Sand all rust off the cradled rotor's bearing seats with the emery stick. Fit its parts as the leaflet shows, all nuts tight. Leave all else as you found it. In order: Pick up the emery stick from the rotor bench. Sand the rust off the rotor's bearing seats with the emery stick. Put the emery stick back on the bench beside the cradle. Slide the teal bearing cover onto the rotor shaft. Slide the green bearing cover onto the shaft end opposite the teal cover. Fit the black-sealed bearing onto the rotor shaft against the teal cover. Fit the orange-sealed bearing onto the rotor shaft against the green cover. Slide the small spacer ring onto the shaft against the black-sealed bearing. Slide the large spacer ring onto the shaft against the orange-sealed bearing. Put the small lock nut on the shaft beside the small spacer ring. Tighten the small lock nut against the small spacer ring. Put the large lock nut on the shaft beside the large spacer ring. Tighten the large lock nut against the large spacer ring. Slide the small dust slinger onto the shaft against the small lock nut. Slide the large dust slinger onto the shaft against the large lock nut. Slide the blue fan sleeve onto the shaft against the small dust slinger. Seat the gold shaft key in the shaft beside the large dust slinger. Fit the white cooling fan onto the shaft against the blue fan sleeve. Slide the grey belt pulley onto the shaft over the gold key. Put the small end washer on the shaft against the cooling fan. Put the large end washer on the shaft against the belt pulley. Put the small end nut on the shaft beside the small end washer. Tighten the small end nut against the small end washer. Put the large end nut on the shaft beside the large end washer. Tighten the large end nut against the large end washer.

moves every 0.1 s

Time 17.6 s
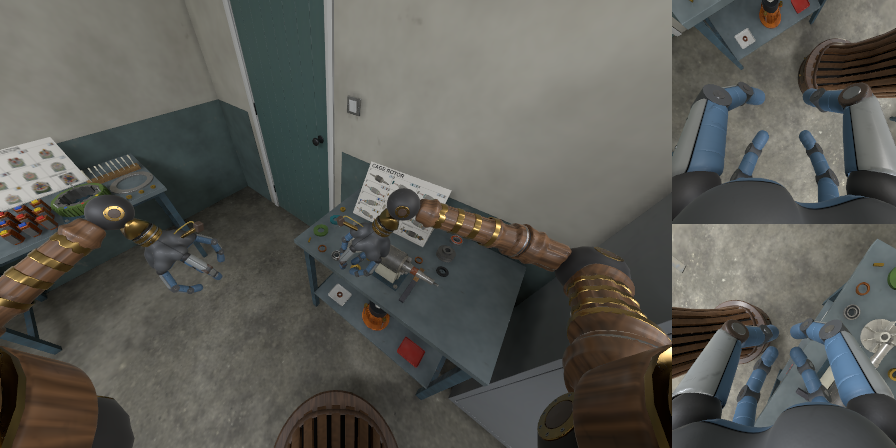C546 R511662359455589496574540554028t500477679i525500679m500526679r475500679e637609317 L400656345542591501581463454079t500549679i549500679m500451679r451500679e335609247 E500546

R507515536491515502500t500505500i495500500m500490500r505500500e493509503
R508515535491516503500t500504500i494500500m500495500r506500500e492511502
R509515535491516503500t500502499i496500498m500497498r504500498e492511502
R511515535492516502500t500507497i489500495m500492495r511500495e491509503
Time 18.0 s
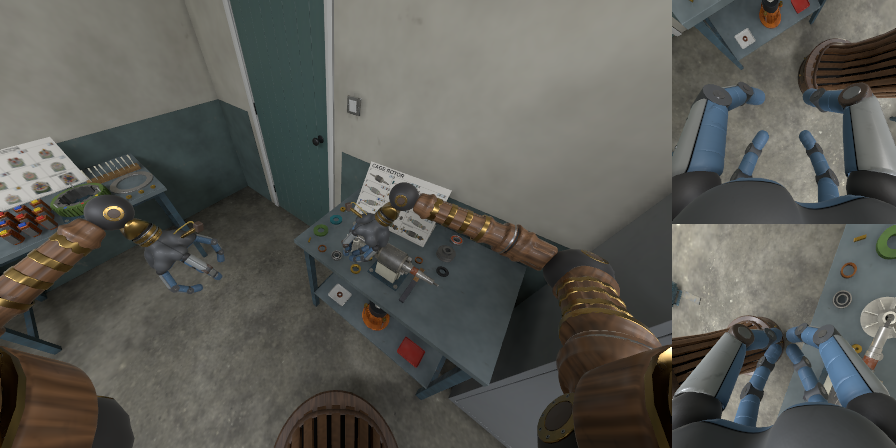C546 R513668373451587494582548531016t500482679i518500679m500518679r482500679e634613318 L400656345542591501581463454079t500549679i549500679m500451679r451500679e335609247 E500546

R511515533492515502500t500501499i497500499m500497499r503500499e491508504
R510512527493512502500t500504498i494500497m500493497r506500497
R508508518496508501500t500506497i491500495m500490495r509500495
R505503508499504500500t500507496i490500494m500489494r510500494
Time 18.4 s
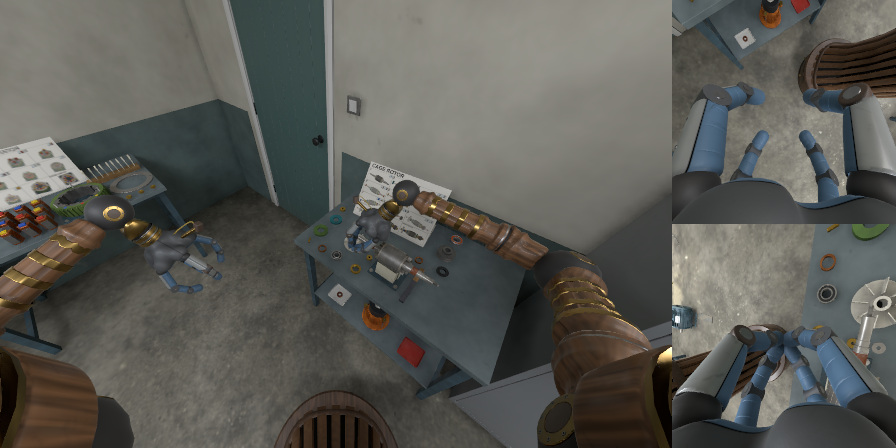C546 R517674385448585493584552510004t500488676i511500675m500511675r489500675e631616319 L400656344542591501581463454079t500549679i549500679m500451679r451500679e335609246 E500546

R502500501500502500500t500496502i505500503m500505503r495500503
Rt500497502i503500502m500503502r497500502
Ri502500501m500502501r498500501
Rt500498501i503500502m500503502r497500502
hold
Rt500499501
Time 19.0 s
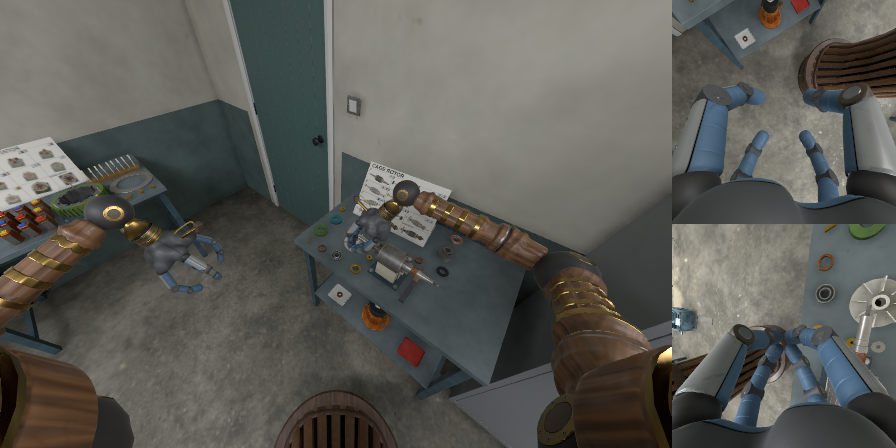C546 R517674386448585494585552509013t500484678i516500678m500516678r484500678e631616319 L400656345542591501581463454079t500549679i549500679m500451679r451500679e335609247 E500546

R501499500
hold
hold
hold
B500501497
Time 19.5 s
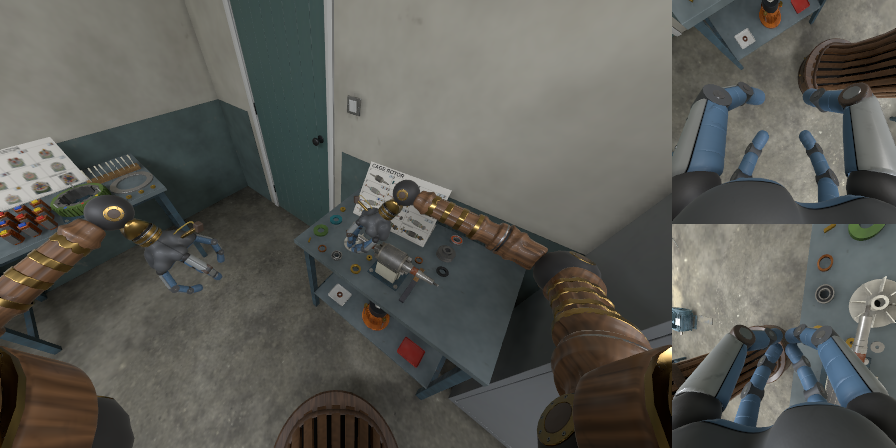C546 R517674386448585494585552510013t500483679i516500679m500517679r484500679e631616319 L400656345542591501581463454079t500549679i549500679m500451679r451500679e335609247 E500546

B499506487
B498512472
B498518458
B498522448
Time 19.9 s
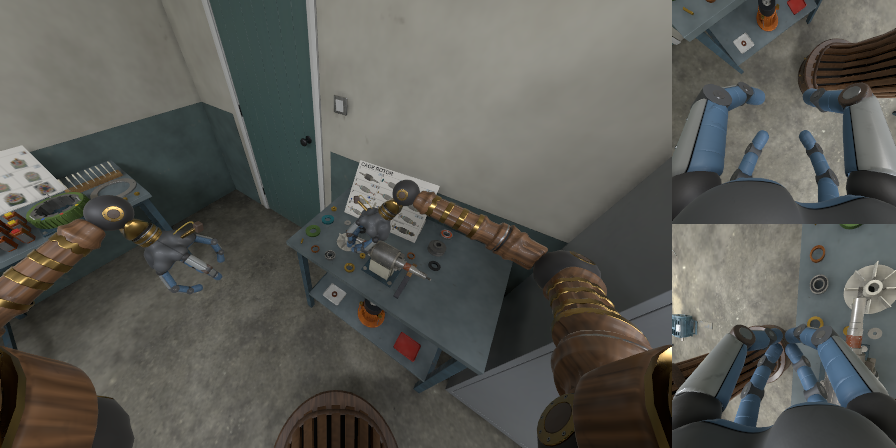C546 R517674386448585494585552510013t500483679i516500679m500517679r484500679e630616319 L400656345542591501581463454079t500549679i549500679m500451679r451500679e335609247 E500546

B497526439
B497529432
B497531428
B498530428
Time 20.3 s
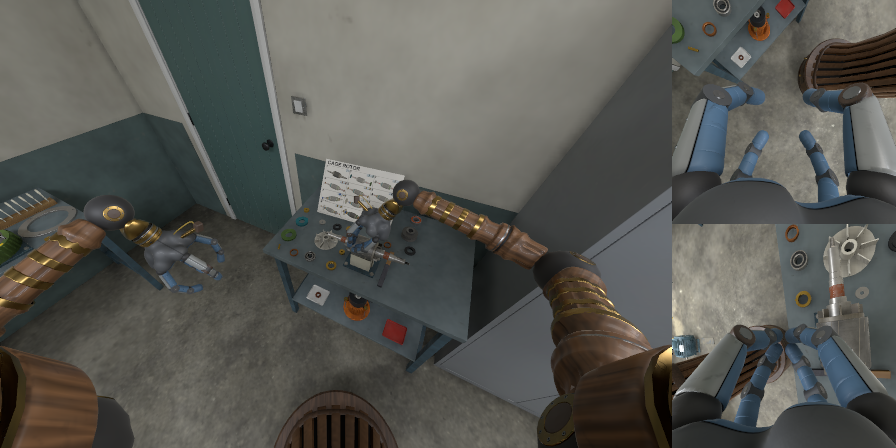C546 R517674386448585494585552510013t500483679i516500679m500517679r484500679e631616319 L400656345542591501581463454079t500549679i549500679m500451679r451500679e335609247 E500546

R500500499 B498529431
B498527437
B497523445
B498518456
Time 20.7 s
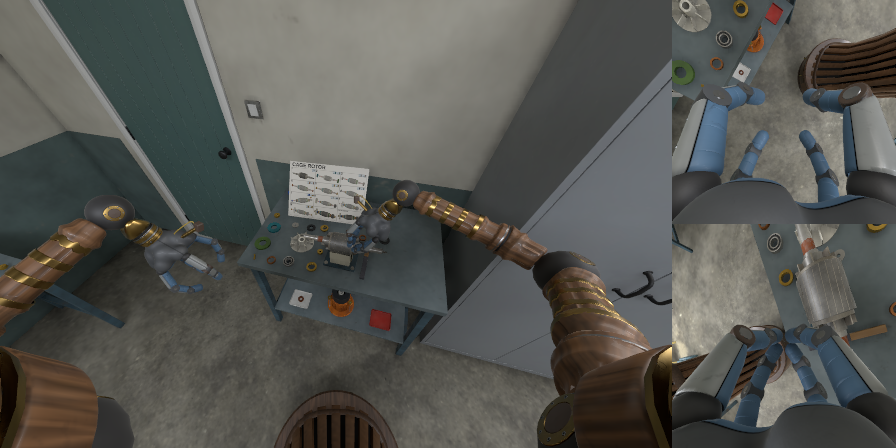C546 R517674386448585494585552510013t500483679i516500679m500517679r484500679e631616319 L400656345542591501581463454079t500549679i550500679m500451679r451500679e336609247 E500546

B498512470
B499506485
hold
hold
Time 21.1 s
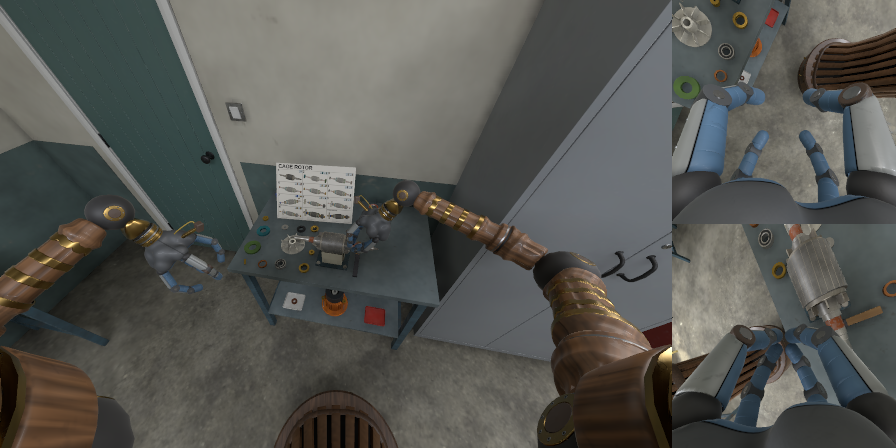C546 R517674386448585494585553510013t500483679i516500679m500517679r484500679e631616319 L400656345542591501581463454079t500549679i550500679m500451679r451500679e336609247 E500546

hold
hold
hold
R504503505498504500500
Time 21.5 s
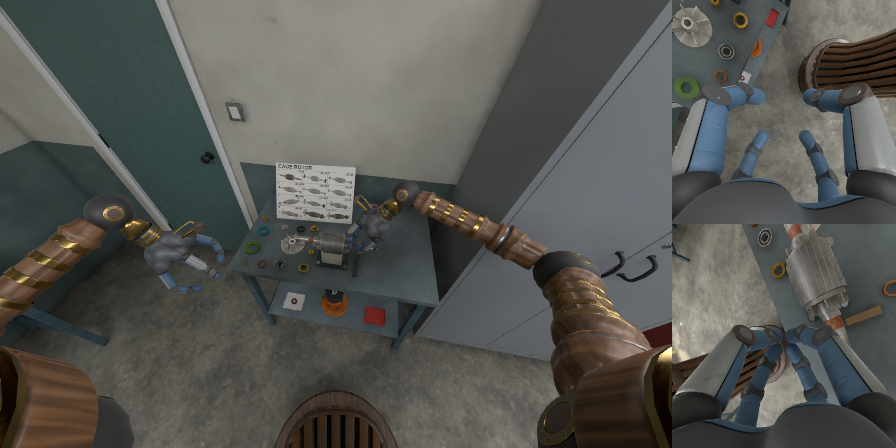C546 R517674386448585494585552510013t500483679i516500679m500517679r484500679e631616319 L400656345542591501581463454079t500549679i550500679m500451679r451500679e335609247 E500546

R508507513496508501500
R511510520495511501500
R513513525494514501500
R514515527493515502500e492505504
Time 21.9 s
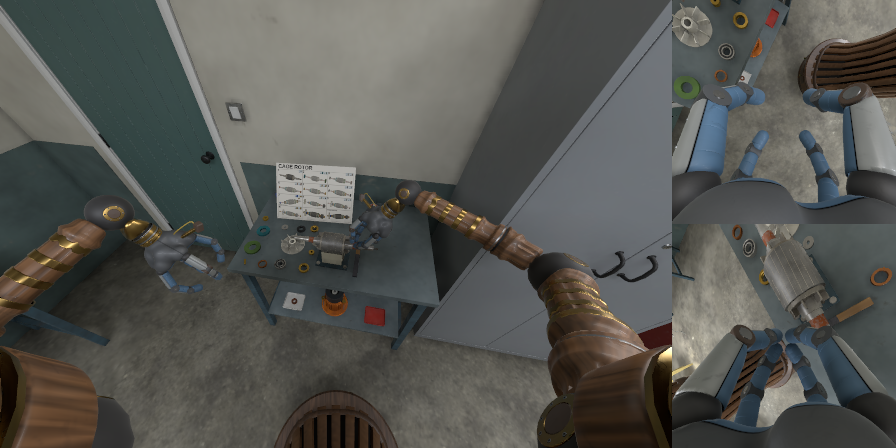C546 R521678395446584496584553492013t500483679i516500679m500517679r484500679e628618320 L400656345542591501581463454079t500549679i550500679m500451679r451500679e335609247 E500546

R514516527493516502500
R514517528493516502500
R513519528493515502500
R512521527493515502500
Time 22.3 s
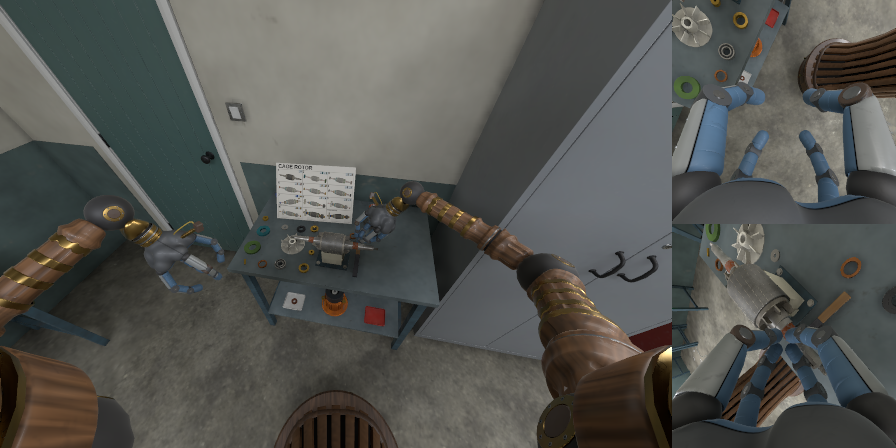C546 R525685406443582498579554469013t500483679i516500679m500517679r484500679e624621322 L400656345542591501581463454079t500549679i550500679m500451679r451500679e335609247 E500546

R511521525493516501500e486505508
R512520521493516500500e489502507
R512518517493516500500
R510516513494516500500
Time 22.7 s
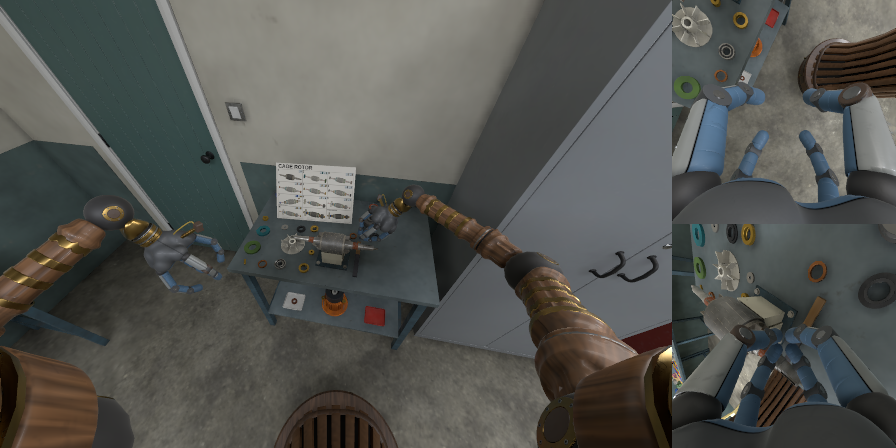C546 R531695417442581502566549443013t500483679i516500679m500517679r484500679e619623324 L400656344542591501581463454079t500549679i550500679m500451679r451500679e335609246 E500546

R510516511494516499500
R508519509494516499500
R505521509495516499500
R501519507496511499500e490503505
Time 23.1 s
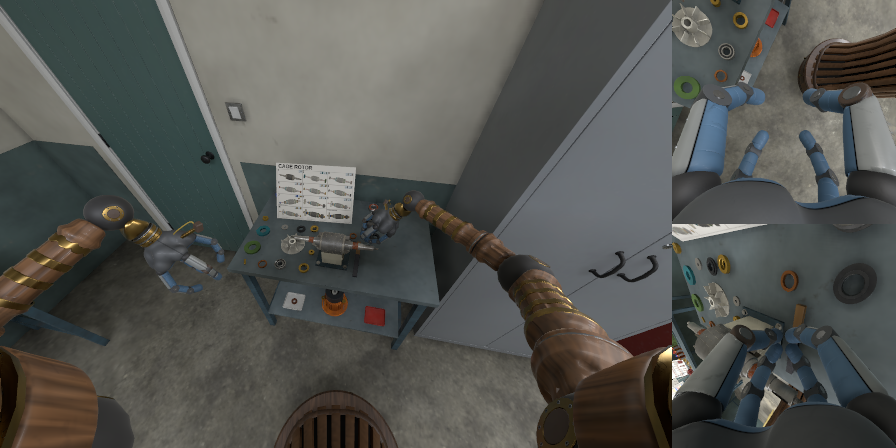C546 R533704423444582507551541424013t500483679i516500679m500517679r484500679e616626324 L400656344542591501581463454079t500549679i550500679m500451679r451500679e335609246 E500546

R498515505498506499500
R498509501
hold
hold
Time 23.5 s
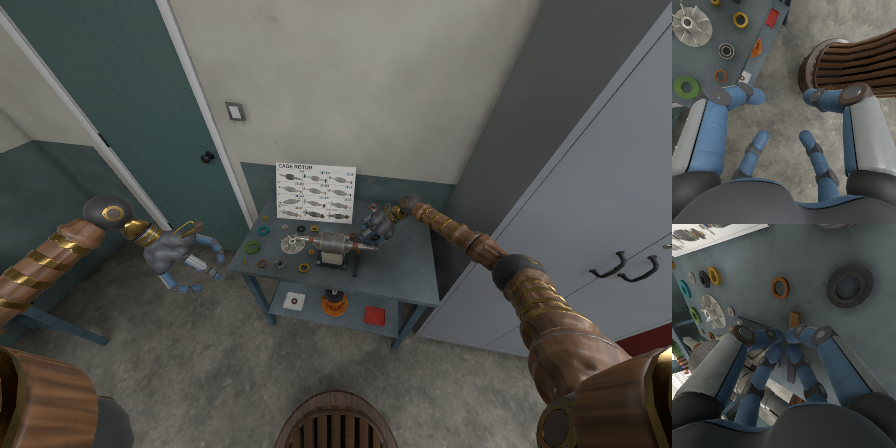C546 R533708424445583509547539421013t500483679i516500679m500517679r484500679e614627325 L400656344542591501581463454079t500549679i550500679m500451679r451500679e335609246 E500546

hold
hold
R495509500500501500500
R489519501
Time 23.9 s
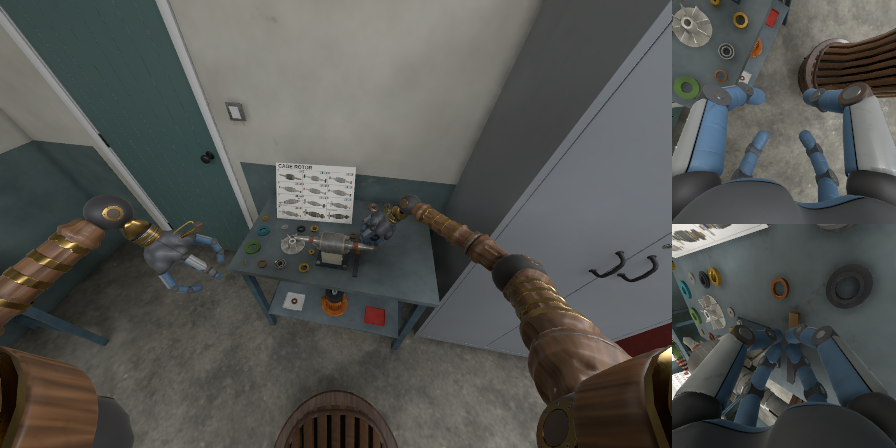C546 R533708424445583509547540421013t500483679i516500679m500517679r484500679e613628325 L400656344542591501581463454079t500549679i550500679m500451679r451500679e335609247 E500546

R486524501
R488521502
R492514501
R496506499
